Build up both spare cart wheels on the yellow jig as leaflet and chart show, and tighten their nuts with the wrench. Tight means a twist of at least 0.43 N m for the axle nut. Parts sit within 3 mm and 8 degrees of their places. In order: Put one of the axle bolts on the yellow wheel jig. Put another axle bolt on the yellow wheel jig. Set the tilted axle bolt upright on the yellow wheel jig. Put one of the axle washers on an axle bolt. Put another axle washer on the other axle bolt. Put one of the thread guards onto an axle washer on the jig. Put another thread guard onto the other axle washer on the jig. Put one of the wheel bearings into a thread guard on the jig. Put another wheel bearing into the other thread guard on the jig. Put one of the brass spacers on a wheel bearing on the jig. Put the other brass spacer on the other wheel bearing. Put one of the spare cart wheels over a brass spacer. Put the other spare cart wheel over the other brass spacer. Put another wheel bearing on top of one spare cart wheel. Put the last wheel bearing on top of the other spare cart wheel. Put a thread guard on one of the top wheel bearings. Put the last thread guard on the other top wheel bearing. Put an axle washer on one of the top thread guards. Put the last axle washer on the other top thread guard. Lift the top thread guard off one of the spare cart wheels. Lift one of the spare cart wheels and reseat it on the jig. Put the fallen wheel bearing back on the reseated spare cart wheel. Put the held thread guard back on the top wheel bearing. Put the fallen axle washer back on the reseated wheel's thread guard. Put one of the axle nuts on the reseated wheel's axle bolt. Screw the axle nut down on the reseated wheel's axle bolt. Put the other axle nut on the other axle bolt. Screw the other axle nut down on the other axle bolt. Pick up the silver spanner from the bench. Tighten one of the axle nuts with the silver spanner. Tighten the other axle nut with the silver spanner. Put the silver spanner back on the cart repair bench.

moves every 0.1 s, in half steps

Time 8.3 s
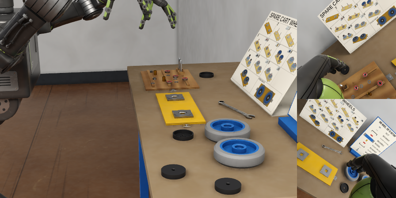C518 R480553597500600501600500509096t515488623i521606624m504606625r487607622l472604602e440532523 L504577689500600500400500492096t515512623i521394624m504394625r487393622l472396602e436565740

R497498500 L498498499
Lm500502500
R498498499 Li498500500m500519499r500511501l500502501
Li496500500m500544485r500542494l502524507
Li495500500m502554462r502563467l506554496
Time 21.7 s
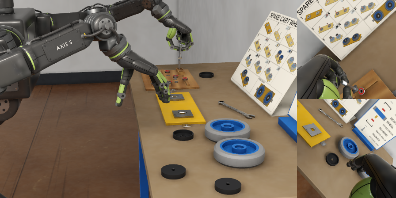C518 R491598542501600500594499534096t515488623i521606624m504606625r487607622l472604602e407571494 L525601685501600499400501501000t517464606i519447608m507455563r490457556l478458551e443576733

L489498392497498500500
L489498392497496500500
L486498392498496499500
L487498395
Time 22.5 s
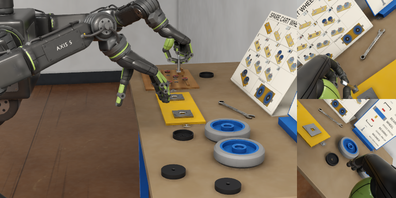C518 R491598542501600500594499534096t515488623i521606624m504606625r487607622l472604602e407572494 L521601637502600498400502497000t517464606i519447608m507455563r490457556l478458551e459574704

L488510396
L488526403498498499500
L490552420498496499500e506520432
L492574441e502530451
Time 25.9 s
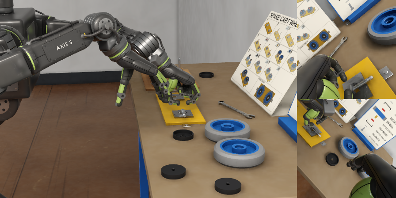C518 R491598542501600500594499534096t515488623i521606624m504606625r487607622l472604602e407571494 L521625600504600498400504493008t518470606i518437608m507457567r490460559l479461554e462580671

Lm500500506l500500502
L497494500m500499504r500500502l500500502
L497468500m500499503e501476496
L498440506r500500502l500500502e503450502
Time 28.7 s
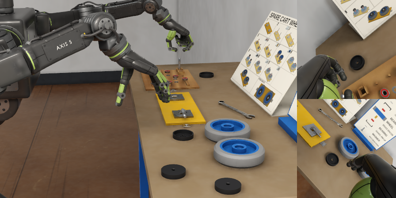C518 R491598542501600500594499534096t515488623i521606624m504606625r487607622l472604602e407571494 L527609723500600499400500492010t518471606i518435608m507456574r490459566l479461560e431575745

L500534563e486512509
L500542530
L498528509
hold
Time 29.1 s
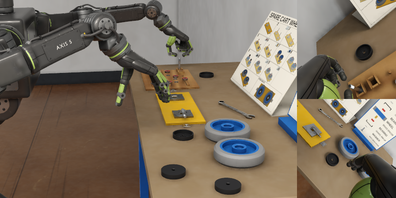C518 R491598543501600500594499534096t515488623i521606624m504606625r487607622l472604602e407571494 L528617732500600499400500492010t518471606i518435608m507456574r490459566l479461560e429578746

hold
hold
L499498502
L499510502
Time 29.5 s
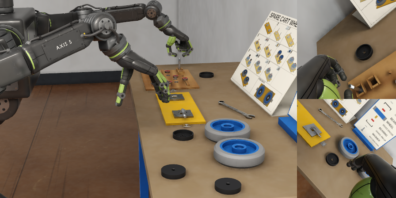C518 R491598542501600500594499534096t515488623i521606624m504606625r487607622l472604602e407571494 L528617732500600499400500492010t518471606i518435608m507456574r490459566l479461560e429578746

L500528500
L498536499
L497530500
L497518500
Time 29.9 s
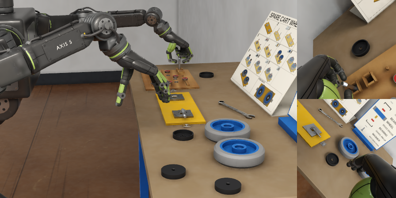C518 R491598543501600500594499534096t515488623i521606624m504606625r487607622l472604602e407571494 L528624732500600499400500492010t518471606i518435608m507456574r490459566l479461560e428580746

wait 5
L498498499
hold
hold
hold
Lt500495500i500505500
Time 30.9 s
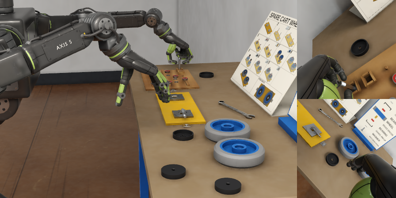C518 R491598543501600500594499534096t515488623i521606624m504606625r487607622l472604602e407571494 L528625732500600499400500492010t518470606i518436608m507456574r490459566l479461560e428581746

hold
Li501505500
Lt500498500i501505500
Li501505500
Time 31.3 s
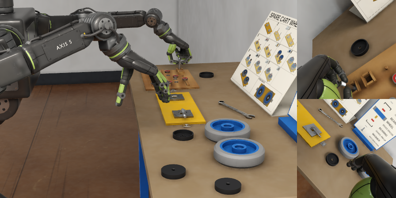C518 R491598543501600500594499534096t515488623i521606624m504606625r487607622l472604602e407571494 L528625732500600499400500492001t518465606i519443608m507456574r490459566l479461560e428581746

Lt500498500i500505500
Lt500497500i500505500
Lt500500499i500501499l500500499
Lt501498498i501503497m500500498r500500498l500500498
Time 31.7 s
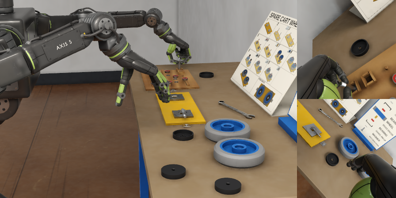C518 R491598542501600500594499534096t515488623i521606624m504606625r487607622l472604602e407571494 L528625732500600499400500492000t517465607i519445608m507456574r490459566l479461559e428581746

Lt501495497i501505496m500500497r500500497l500500497
L499494502m500500497
L497484500t500494497i501506497m500500497r500500497l501499497
L498478499m500500497r500500497
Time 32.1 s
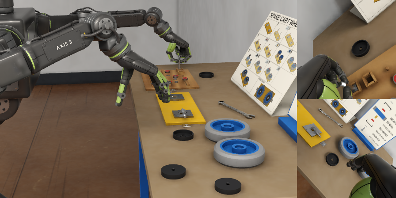C518 R491598543501600500594499534096t515488623i521606624m504606625r487607622l472604602e407571494 L528623732500600499400500492000t518464606i519446607m507456570r490459562l479460556e428580746

L498476499t500497498i501504498m500500497l501499498
L497478500t500499499i500503499m500500497r500500497l500500498
L497478500m500500497r499499498l500500498
L499482502l499499499
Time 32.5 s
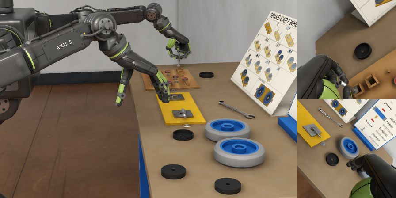C518 R491598543501600500594499534096t515488623i521606624m504606625r487607622l472604602e407571494 L528619732500600499400500492000t517465605i519446608m507456566r490459559l479460553e429579746

Lt500498500l500499500
hold
hold
hold
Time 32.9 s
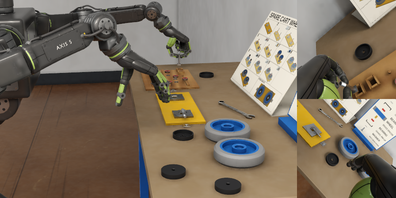C518 R491598543501600500594499534096t515488623i521606624m504606625r487607622l472604602e407571494 L528618732500600499400500492000t517465606i519446608m507456566r490459559l478459553e429578746

L498468496
L496438489
L493424467t501497498m500500501
Re502500501 L489430442t501497499r500500501e512468491
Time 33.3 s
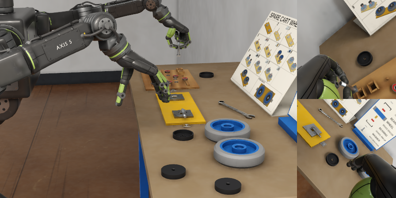C518 R491598543501600500594499534096t515488623i521606624m504606625r487607622l472604602e407571494 L527606727500600499400500492000t518465606i519446608m507456566r490459559l478459553e430575746

L487452420e513474490
L485478406
L484494402502498501500
L483496400t500496498i501503498r500499499
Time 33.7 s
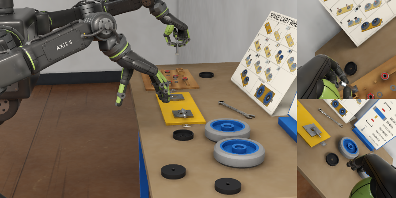C518 R491598542501600500594499534096t515488623i521606624m504606625r487607622l472604602e407572494 L524602706500600500400500491000t518465606i519446608m507456567r490459560l479459554e434571743

L483498400i501504498m500500499r500499498l500500499
L483498400498500499500t500495498m500499498l500500498
L483498400i501505497m500500497r500499498l500499498e533490467
L483498400t501494498i501506497m500499498r500499498
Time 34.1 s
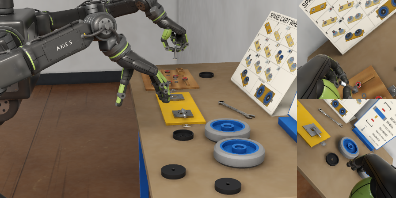C518 R491598542501600500594499534096t515488623i521606624m504606625r487607622l472604602e407572494 L521602684501600500400501491000t517464606i519446608m507456564r490457557l478458552e440570736

L482498401500498500500m500499498
L482500401t501494497
L484512405
L485530411
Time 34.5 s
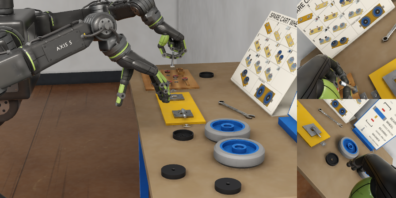C518 R491598542501600500594499534096t515488623i521606624m504606625r487607622l472604602e407572494 L517604662501600500401501490000t517464606i519446608m507455563r490457556l478458551e449570725

L487554428
Re500498500 L490572447t501496498i501505497e518530469
L493570472498500499500t500498499i500503498m500501501e509528482
Re500494500 L494556491m500501502r500501501l501501501
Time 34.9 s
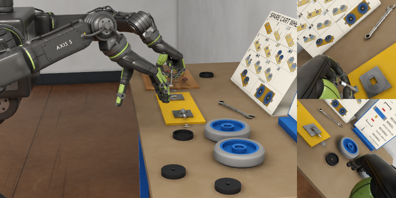C518 R491598542501600500594499534096t515488623i521606624m504606625r487607622l472604602e407571494 L516618652501600500401501490000t517465606i519446608m507455563r490457556l478458551e454576718

L497532500m500501503r500501502l501501502
Lt501497499r500501502
hold
Lm500500501r500500501
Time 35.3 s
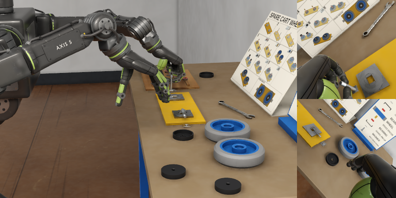C518 R491598542501600500594499534096t515488623i521606624m504606625r487607622l472604602e407571494 L515621652501600500401501490000t518465606i519446608m507456566r490458559l479459553e453579718

hold
hold
L498498503
hold
L498498503
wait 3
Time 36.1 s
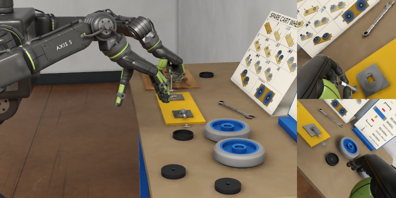C518 R491598542501600500594499534096t515488623i521606624m504606625r487607622l472604602e407571494 L515621652501600500401501490000t518465606i519446608m507456566r490458559l479459553e453579718

L503496480501498498500
L510496457504496498500e523490452
L510498450504496498500
L507502460502496497500
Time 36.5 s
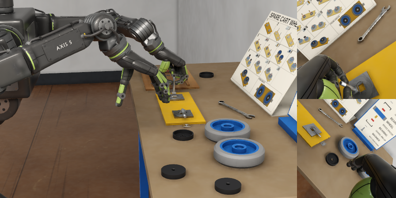C518 R491598542501600500594499534096t515488623i521606624m504606625r487607622l472604602e407571494 L518621644502600502401502487000t518465606i519446608m507456566r490458559l479459553e457577711

L503508480
L499512494
L499512502
L499510502
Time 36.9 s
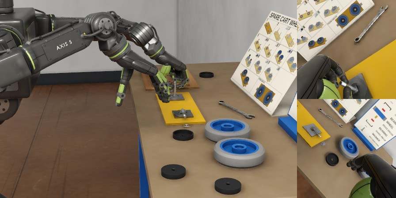C518 R491598542501600500594499534096t515488623i521606624m504606625r487607622l472604602e407571494 L518624642503600502401503487000t518465606i519446608m507456566r490458559l479459553e458579708

hold
hold
hold
hold
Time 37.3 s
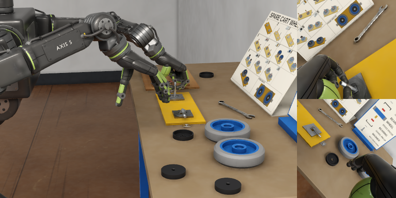C518 R491598542501600500594499534096t515488623i521606624m504606625r487607622l472604602e407571494 L518625642503600502401503487000t518465606i519446608m507456566r490458559l479459553e458580708

L498498503t500498499i500502499
Lt500499500i500501500
Lt500502500i500498500
Lt500505500i499496500
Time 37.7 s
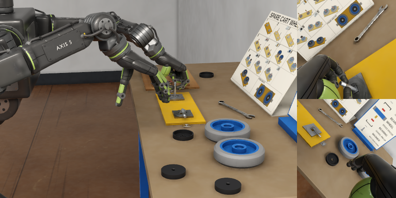C518 R491598542501600500594499534096t515488623i521606624m504606625r487607622l472604602e407571494 L518625642503600502401503487001t518466606i519445608m507456566r490458559l479459553e458580708

Lt500509501i499489499m500500502r500500502l500501501
Lt500506500m500499503l500502503
Lt500501500i499495500m499500505
Li500499500m499501505r500500502l501501503
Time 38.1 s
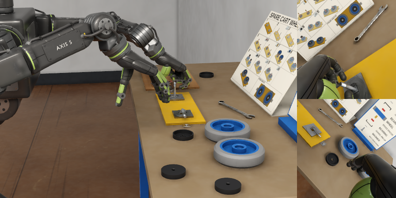C518 R491598542501600500594499534096t515488623i521606624m504606625r487607622l472604602e407571494 L518625642503600502401503487012t518472607i517435608m506456571r490458561l478461556e458580708

L497488500m500501504
L497470500m500500502r500500502
L499450502m500500501r500500502l500500502
L499436502m500500501
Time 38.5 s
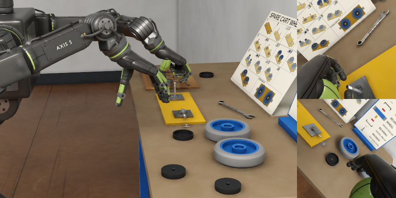C518 R491598542501600500594499534096t515488623i521606624m504606625r487607622l472604602e407571494 L518617642503600502401503487010t518471607i518435608m506457573r490458564l479461558e458577708

Re502500501 L497438500r500501502e502462494
L497448500
L498468503
L498486503r500501501
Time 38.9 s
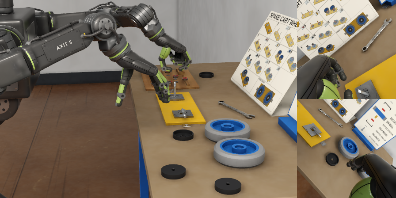C518 R491598542501600500594499534096t515488623i521606624m504606625r487607622l472604602e407571494 L518608642503600502401503487010t518471607i518435608m506457574r490459565l479461559e458571707

hold
hold
hold
B503498500
B512492500
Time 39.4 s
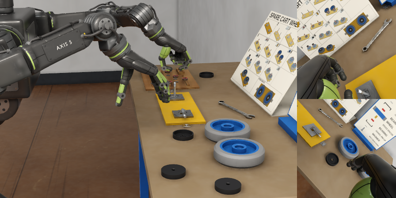C518 R491598542501600500594499534096t515488623i521606624m504606625r487607622l472604602e407571494 L518608642503600502401503487010t518471607i518435608m506457574r490460566l479461559e459571707

B525484500
B537476500
L511504496502500501500 B545471500
B548469500
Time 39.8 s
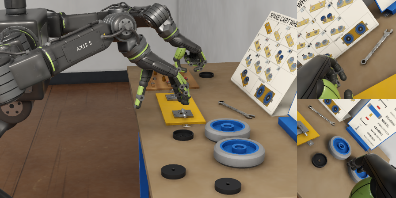C518 R506598534501600500594499534096t515488623i521606624m504606625r487607622l472604602e423571486 L533608634503600502401503487010t518471607i518435608m506457574r490460566l479461559e474571699

B546470500
L494496505 B540474500
B529481500
B517489500
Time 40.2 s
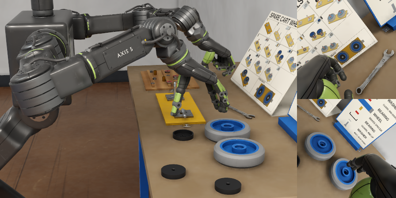C518 R526599524500600501594500534096t515488623i521606624m504606625r487607622l472604602e441571476 L553609623502600503401503487010t518471607i518435608m506457574r490460566l479461559e492571690

hold
hold
hold
hold
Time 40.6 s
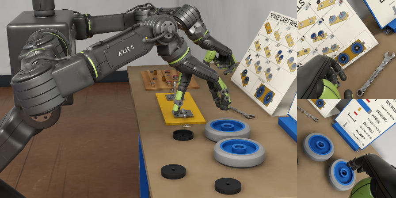C518 R526597524501600500594499534096t515488623i521606624m504606625r487607622l472604602e442571475 L553608624503600502401504487010t518471607i518435608m506457574r490460566l479461559e494570689

hold
hold
hold
hold
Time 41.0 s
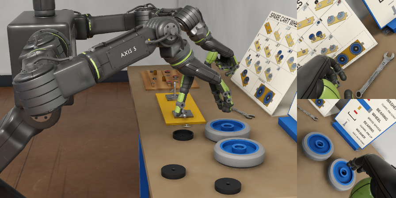C518 R527598523500600500594500534096t515488623i521606624m504606625r487607622l472604602e443571475 L554609623503600503401503487010t518471607i518435608m506457574r490460566l479461559e494571688

hold
hold
L482500484509502502500
L462502464520506503500
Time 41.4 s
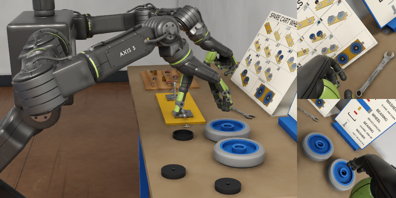C518 R527598524501600500594499534096t515488623i521606624m504606625r487607622l472604602e443571475 L552609622502600505401503487010t518471607i518435608m506457574r490460566l479461559e495570687

L447504447528508503500
L440504440530508503500
L439504439533508503500
L437506440535508504500e505466406
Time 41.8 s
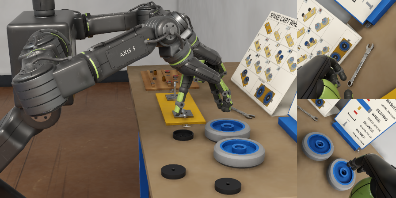C518 R527598523501600500594499534096t515488623i521606624m504606625r487607622l472604602e443571475 L540610610501596527400503494010t518471607i518435608m506457574r490460566l479461559e498567671

L436508439534508505500e499458399
L437510440532508504500e493472400
L442528444530508503500e492508401
L449550454528506503500e491536416
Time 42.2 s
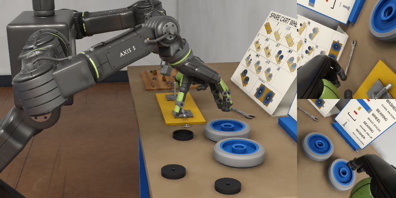C518 R527598523501600500594499534096t515488623i521606624m504606625r487607622l472604602e443571475 L526615596501585553400501501010t518471607i518435608m506457574r490460566l479461559e496565646

L466558472516504502500
L484552488507502500500
L496530499
hold
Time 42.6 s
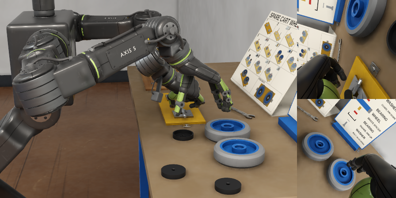C518 R527598524501600500594499534096t515488623i521606624m504606625r487607622l472604602e443571475 L523624594502582558400500503010t518471607i518435608m506457574r490460566l479461559e496569643

hold
hold
hold
hold
L496508499500496500500
